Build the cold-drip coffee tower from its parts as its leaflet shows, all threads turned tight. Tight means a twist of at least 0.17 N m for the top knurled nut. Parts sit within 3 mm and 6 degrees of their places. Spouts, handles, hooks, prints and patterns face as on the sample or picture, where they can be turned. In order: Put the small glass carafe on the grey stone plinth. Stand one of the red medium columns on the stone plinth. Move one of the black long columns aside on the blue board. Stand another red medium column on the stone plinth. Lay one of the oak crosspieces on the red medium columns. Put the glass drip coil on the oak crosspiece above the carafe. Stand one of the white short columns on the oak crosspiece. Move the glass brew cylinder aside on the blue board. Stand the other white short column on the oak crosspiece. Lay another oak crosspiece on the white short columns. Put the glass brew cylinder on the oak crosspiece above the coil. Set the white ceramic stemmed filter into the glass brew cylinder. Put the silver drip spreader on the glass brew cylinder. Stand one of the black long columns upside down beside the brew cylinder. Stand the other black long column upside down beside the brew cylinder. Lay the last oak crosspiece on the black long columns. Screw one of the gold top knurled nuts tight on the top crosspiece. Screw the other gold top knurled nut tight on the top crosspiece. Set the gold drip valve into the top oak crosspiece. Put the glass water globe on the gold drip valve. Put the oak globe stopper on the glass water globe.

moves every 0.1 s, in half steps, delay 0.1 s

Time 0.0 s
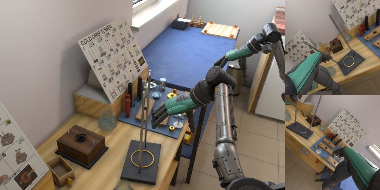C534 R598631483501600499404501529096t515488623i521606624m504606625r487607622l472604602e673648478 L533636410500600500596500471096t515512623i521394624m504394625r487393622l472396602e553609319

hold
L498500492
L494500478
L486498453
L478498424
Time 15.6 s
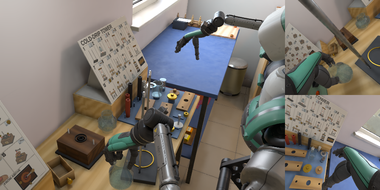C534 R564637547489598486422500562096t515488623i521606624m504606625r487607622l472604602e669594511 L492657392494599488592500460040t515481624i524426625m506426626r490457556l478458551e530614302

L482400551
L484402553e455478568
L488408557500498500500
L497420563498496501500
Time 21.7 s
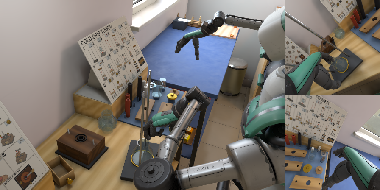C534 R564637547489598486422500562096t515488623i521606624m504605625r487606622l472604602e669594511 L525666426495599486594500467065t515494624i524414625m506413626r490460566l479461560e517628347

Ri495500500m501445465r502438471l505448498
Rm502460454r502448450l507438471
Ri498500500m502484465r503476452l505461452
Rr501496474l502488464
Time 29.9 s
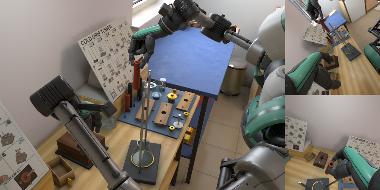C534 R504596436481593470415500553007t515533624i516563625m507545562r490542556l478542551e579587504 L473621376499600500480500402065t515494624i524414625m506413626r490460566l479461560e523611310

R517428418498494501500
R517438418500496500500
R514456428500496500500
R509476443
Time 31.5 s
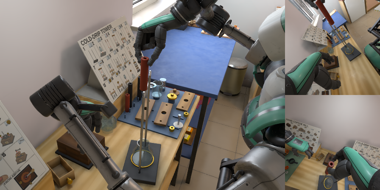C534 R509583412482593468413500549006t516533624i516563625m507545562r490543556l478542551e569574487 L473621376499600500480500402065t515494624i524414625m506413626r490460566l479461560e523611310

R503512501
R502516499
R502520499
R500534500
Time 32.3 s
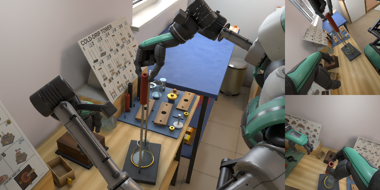C534 R509597412482593469413500549006t516533624i516563625m507545562r490543556l478542551e569580490 L473621376499600500480500402065t515494624i524414625m506413626r490460566l479461560e523611310

R502590499
R500590500
R502592499
R502592499
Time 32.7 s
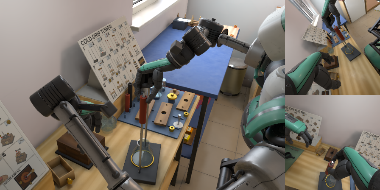C534 R509616412482593468413500549006t516533624i516563625m507545562r490543556l478542551e569589493 L473621376499600500480500402065t515494624i524414625m506413626r490460566l479461560e523611310

R502592499e503540508
R502590499e503536505
R502590499e503538505
R502590499e502542503
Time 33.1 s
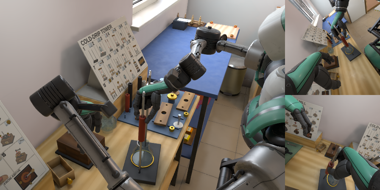C534 R509634412482593468413500549006t516533624i516563625m507545562r490543556l478542551e570598495 L473621376499600500480500402065t515494624i524414625m506413626r490460566l479461560e523611310

R502592499e503544501
R500592500e503542498
R502590499e503540498
R503590501e504544495
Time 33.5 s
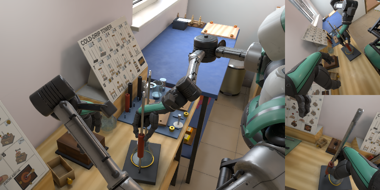C534 R509654412482593468413500549006t516533624i516563625m507545562r490543556l478542551e570606495 L473621376499600500480500402065t515494624i524414625m506413626r490460566l479461560e523611310

R502582499e504540495
R502568499e503530493
R502552499
R502534499
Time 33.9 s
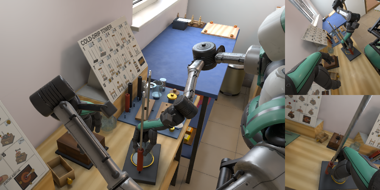C534 R509670412482593468413500549006t516533624i516563625m507545562r490543556l478542551e571614494 L473621376499600500480500402065t515494624i524414625m506413626r490460566l479461560e523611310

R502518499
R502508499
hold
R500500500
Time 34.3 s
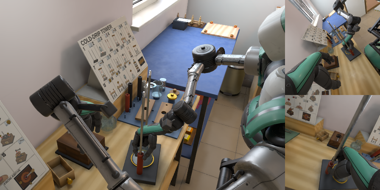C534 R509673412482593468413500549006t516533624i516563625m507545562r490543556l478542551e572617494 L473621376499600500480500402065t515494624i524414625m506413626r490460566l479461560e523611310

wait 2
Rt501506498i501493498
R500498500t499500500i500499500
Rt500499500i500501500
R500496500t500498500i500501500
R502496503t500498500i500502500
R505494508t500497500i500502500
R512492516t500492500i500507500m500499504r500498503l500498503
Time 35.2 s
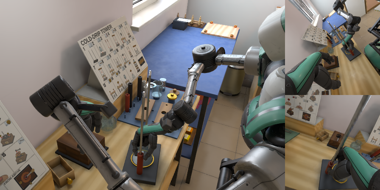C534 R510673412482593468413500549010t516531624i515566625m507545562r490543556l478542551e572617494 L473621376499600500480500402065t515494624i524414625m506413626r490460566l479461560e523611310

R519490523i500505500m500498507r500497504l500499503
R532488529t500494500m500499508r500498506l501498506
R543486527m500500506l501500504e526486533
R546486521m500500505l500500503
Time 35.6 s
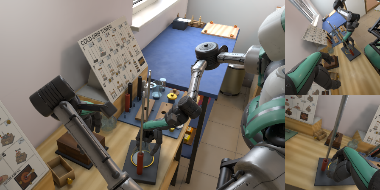C534 R515671417482593468413500549020t515523624i515572625m507543570r490540561l478540556e575616499 L473621376499600500480500402065t515494624i524414625m506413626r490460566l479461560e523611310

R540488515r500500502l500500502
R526490507r500500502
R512496504r500500502
R504498502r500500502l500500501
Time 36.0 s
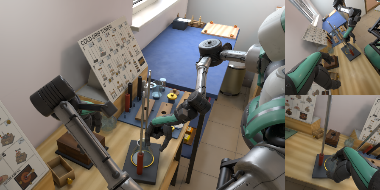C534 R522669420482593468413500549021t515522624i515572625m507543574r490540564l478540558e580614504 L473621376499600500480500402065t515494624i524414625m506413626r490460566l479461560e523611310

hold
Rl501499501
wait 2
R502500503500504500500
R504500510499508503500
R507500522498516504500
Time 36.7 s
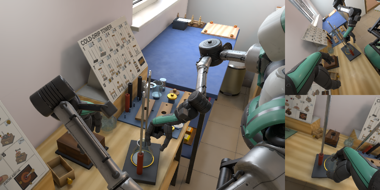C534 R522669421482593468413500550021t515522624i515572625m507543574r490540566l479539559e580614504 L473621376499600500480500402065t515494624i524414625m506413626r490460566l479461560e523611310

R510500534498522504500
R513498544497530507500e518504514
R515498550497534507500
R512498556497538507500
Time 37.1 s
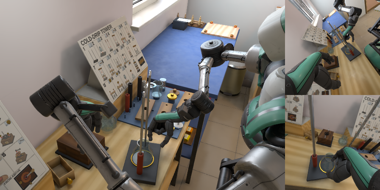C534 R524669427474592470422498562021t515522624i515572625m507543574r490540566l479539559e583616506 L473621376499600500480500402065t515494624i524414625m506413626r490460566l479461560e523611310

R508500561497538507500
R500500571495538508500e529502520
R491498584495536508500
R481498594497536507500
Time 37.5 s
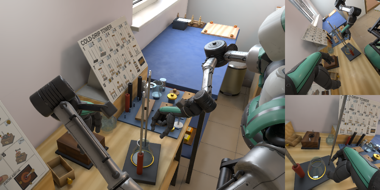C534 R525668440462589476441497581021t515522624i515572625m507543574r490540566l479539559e589617510 L473621376499600500480500402065t515494624i524414625m506413626r490460566l479461560e523611310

R474498601497536507500
R469498605497536507500e534490521
R467496606497534507500e531486519
R466492604497532507500e528486515
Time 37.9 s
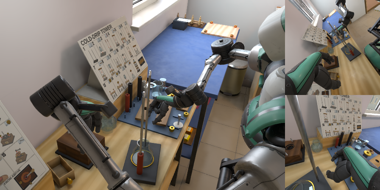C534 R519668461452586485464497593021t515522624i515572625m507543574r490540566l479539559e597616515 L473621376499600500480500402065t515494624i524414625m506413626r490460566l479461560e523611310

R463486603499528506500e525486513
R460478603498524504500
R459476601498520504500
R457472600498518504500
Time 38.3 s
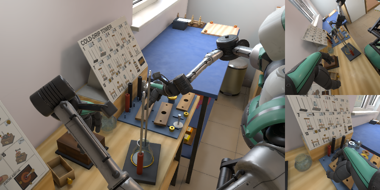C534 R511665482447584493484498599021t515522624i515572625m507543574r490540566l479539559e602613518 L473621376499600500480500402065t515494624i524414625m506413626r490460566l479461560e523611310

R456472599499518503500
R457472598499518503500e497484502
R460476591500516504500e493484500
R466484578500514504500
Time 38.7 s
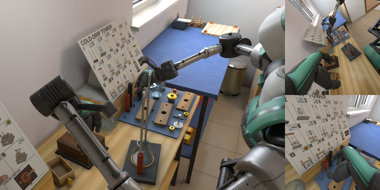C534 R502660503445583499497499600021t515522624i515572625m507543574r490540566l479539559e604610519 L473621376499600500480500402065t515494624i524414625m506413626r490460566l479461560e523611310

R473492562499512503500
R483502541
R491508520500504500500
R497508507
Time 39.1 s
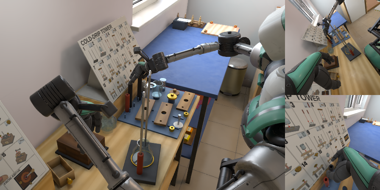C534 R496658517443582503505500600021t515522624i515572625m507543574r490540566l479539559e602609518 L473621376499600500480500402065t515494624i524414625m506413626r490460566l479461560e523611310

R498504501
R500502500501500502500
hold
hold
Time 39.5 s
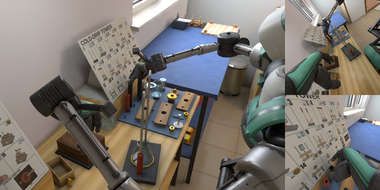C534 R495659518443582504506500600021t515522624i515572625m507543574r490540566l479539559e601610518 L473621376499600500480500402065t515494624i524414625m506413626r490460566l479461560e523611310

hold
R502502499
R502506499
R503514501
R503522501498500501500
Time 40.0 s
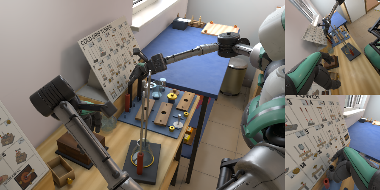C534 R496660518443582504506500600021t515522624i515572625m507543574r490540566l479539559e601610518 L473621376499600500480500402065t515494624i524414625m506413626r490460566l479461560e523611310

R502524499
R500522500
R500516500
hold
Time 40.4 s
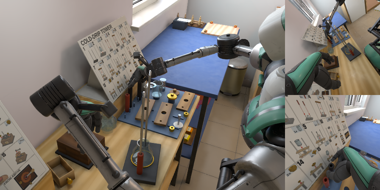C534 R496665518442582503506500600021t515522624i515572625m507543574r490540566l479539559e602612518 L473621376499600500480500402065t515494624i524414625m506413626r490460566l479461560e523611310

R500502500
hold
hold
hold
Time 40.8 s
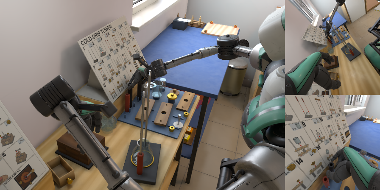C534 R496666518443582503506500600021t515522624i515572625m507543574r490540566l479539559e601613517 L473621376499600500480500402065t515494624i524414625m506413626r490460566l479461560e523611310

Rt500504500i500495500
R501500502
Ri500495500
R500502500t500503500i500495500
Ri500495500
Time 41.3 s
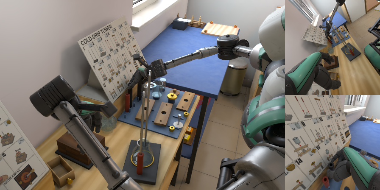C534 R496666518442582503506500600014t516526624i516567626m507543574r490540566l479539559e602613517 L473621376499600500480500402065t515494624i524414625m506413626r490460566l479461560e523611310

Rt499503500i500495500
Rt499503500i500495500
Rt499503500i500495500
Rt500501500i500497499
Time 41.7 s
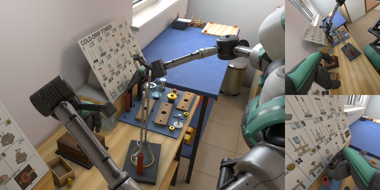C534 R496666518442582503506500600009t515528624i515561626m507543574r490540566l479539559e601613517 L473621376499600500480500402065t515494624i524414625m506413626r490460566l479461560e523611310

Rt501507498i501492497m500500499r500500498l500500499
Rt501513496i502488495m500500497r500500497l500500497
R500496500t501514496i502487496r500500497
R502488499t501515496i502487496m500500497r500500497l501500497
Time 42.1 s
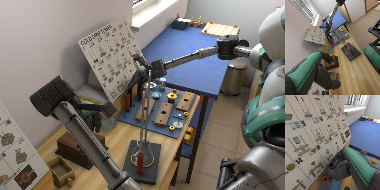C534 R496666518443582503506500600007t515529624i516559625m507543572r490540564l479539557e601613517 L473621376499600500480500402065t515494624i524414625m506413626r490460566l479461560e523611310

R502478499m500500497r500500497
R502468499m500500497r500500497l501501498e503482505
R507464496t502514496m500500497r500500497l500500498
R515464486
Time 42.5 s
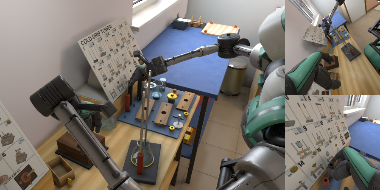C534 R496661518442582503506500600007t515530624i516560625m507544568r490540560l479540555e602611518 L473621376499600500480500402065t515494624i524414625m506413626r490460566l479461560e523611310

R526474470m500500497r500501497l500500498
R531484452
R526496432m500500497l500501498
R512504417e472504489
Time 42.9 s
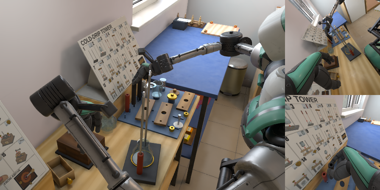C534 R501657510442582503506500600007t515530624i516560625m507544565r490541557l479540552e604609519 L473621376499600500480500402065t515494624i524414625m506413626r490460566l479461560e523611310

R491512414m500501498r499501499l500501499
R476518423
R474524443
R480528465r500502499l500501500
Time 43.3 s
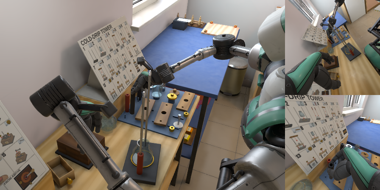C534 R499660494442582503506500600008t515530624i516560625m507545563r490541556l478541551e596612515 L473621376499600500480500402065t515494624i524414625m506413626r490460566l479461560e523611310

R491530482
R497526492
R500518500
R501510502
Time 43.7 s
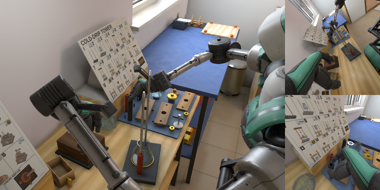C534 R497665490443582503506500600008t515530624i516560625m507545563r490543556l478542551e591615512 L473621376499600500480500402065t515494624i524414625m506413626r490460566l479461560e523611310

R500504500
hold
hold
hold
Rt500507498i501493498
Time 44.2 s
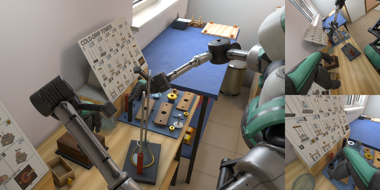C534 R497666490442582503506500600008t515530624i516560625m507545563r490543556l478542551e591616512 L473621376499600500480500402065t515494624i524414625m506413626r490460566l479461560e523611310

R500498500t499500500i500499500
R500496500t500499500i500501500
Rt500499500i500502500
R500492500t501498500i500502500e498490501
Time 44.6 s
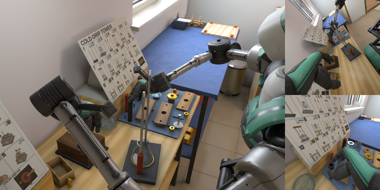C534 R497666490442582503506500600010t515528624i515561626m507545563r490543556l478542551e591616512 L473621376499600500480500402065t515494624i524414625m506413626r490460566l479461560e523611310

R501486502t501498500i500502500
R500474500t500493500i499509500m500500503r500498504l501498502
R502468499t500495500m500499504r500499504l501498503
R500464500m499499508r500498507l501498506
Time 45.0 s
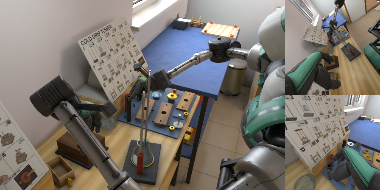C534 R497662490442582503506500600018t515523624i515567626m507544565r490542558l478540552e591614512 L473621376499600500480500402065t515494624i524414625m506413626r490460566l479461560e523611310

R500468500m499499507
R500480500m500500506r500500503l500499503
R500490500m500500502r500500502l500500502
Rm500500502r500500502
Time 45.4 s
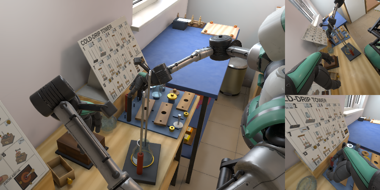C534 R497657491443582503506500600021t515521624i515572626m506543573r490541563l479539558e592612513 L473621376499600500480500402065t515494624i524414625m506413626r490460566l479461560e523611310

Rl500500502
Rr500500502
Rm500501501
hold
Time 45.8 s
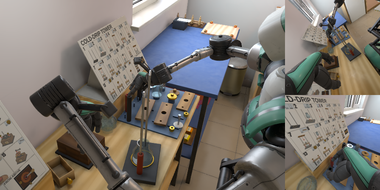C534 R497657491443582503506500600021t515521624i515572626m506543574r490541566l478539560e592612513 L473621376499600500480500402065t515494624i524414625m506413626r490460566l479461560e523611310

hold
hold
hold
hold
